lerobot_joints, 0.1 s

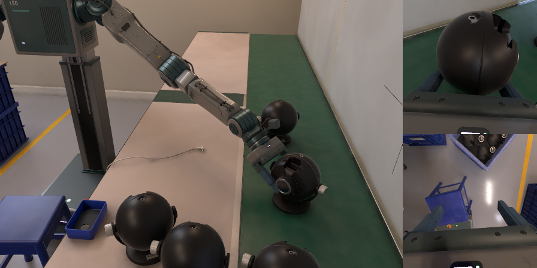R joints 48 0 68 0 -116 0, 724 -239 93, 0 0 -100, 0 -100 0, 110. L joints 41 51 27 22 -28 17, 604 955 60, 50 66 -57, 79 -61 -1, 97. Torso joints 688. Camera 1375 817 639, -86 -12 -50, -14 99 0
{"right_j1.pos": 47.9, "right_j2.pos": 0.1, "right_j3.pos": 67.8, "right_j4.pos": 0.1, "right_j5.pos": -115.6, "right_j6.pos": 0.0, "right_grip.pos": 100, "left_j1.pos": 40.9, "left_j2.pos": 51.2, "left_j3.pos": 26.8, "left_j4.pos": 21.8, "left_j5.pos": -28.3, "left_j6.pos": 17.1, "left_grip.pos": 89, "t1.pos": 687.5}

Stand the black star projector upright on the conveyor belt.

{"right_j1.pos": 48.0, "right_j2.pos": 0.1, "right_j3.pos": 67.7, "right_j4.pos": 0.1, "right_j5.pos": -115.5, "right_j6.pos": 0.0, "right_grip.pos": 100, "left_j1.pos": 41.8, "left_j2.pos": 50.9, "left_j3.pos": 25.9, "left_j4.pos": 21.2, "left_j5.pos": -28.5, "left_j6.pos": 16.5, "left_grip.pos": 100, "t1.pos": 687.5}
